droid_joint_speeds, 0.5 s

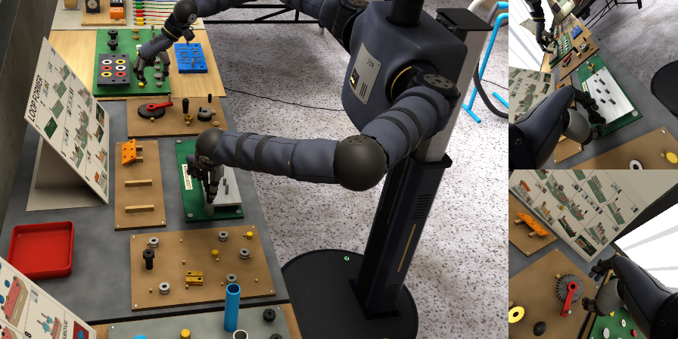R joints 94 64 -103 90 78 -46 23, 620 -366 112, 0 0 -100, 99 16 0, 42, tips 15 18 124, 24 75 125, 6 75 125, -10 40 66, -21 39 60. L joints 96 44 -112 93 126 -49 -58, 518 134 79, -1 1 -100, -1 100 1, 30, tips 15 -24 124, 23 -69 125, 7 -69 125, -10 -40 66, -22 -40 59. Torso joints 707. Base. Camera 685 1109 890, -21 -77 -60, -97 21 8

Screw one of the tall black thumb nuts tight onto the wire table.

[0.00, 0.00, 0.00, 0.00, -0.01, 0.00, 0.01, 0.57, 0.000, 0.000, 0.000, 0.000, 0.000, 0.000, 0.000, 0.000, 0.000, 0.000, 0.000, 0.000, 0.000, 0.000, 0.000, 0.51, -0.06, -0.69, 0.42, -0.80, 0.78, 1.73, 0.69, 0.000, 0.000, 0.000, 0.000, 0.000, 0.000, 0.000, 0.000, 0.000, 0.000, 0.000, 0.000, 0.000, 0.000, 0.000, 0.002, 0.000, 0.000, 0.000]
